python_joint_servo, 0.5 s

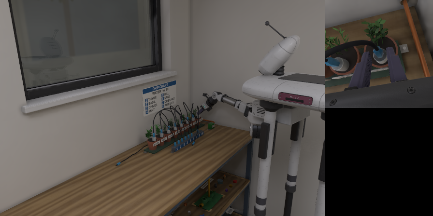R joints 55 86 -77 51 94 -55 -22, 977 -314 982, 68 15 -72, 21 -98 0, 26. Torso joints 646. Base. Camera -487 1255 1660, 75 -60 -28, -63 -77 -3
arm.servo_j([0.966, 1.496, -1.351, 0.887, 1.633, -0.966, -0.378])
arm.gripper.move(0.026)
torso.move(0.646)
base.move(0.000, 0.000, 0.000)

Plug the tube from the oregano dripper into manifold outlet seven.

arm.servo_j([1.297, 1.486, -1.376, 1.331, 1.600, -0.987, -0.231])
arm.gripper.move(0.023)
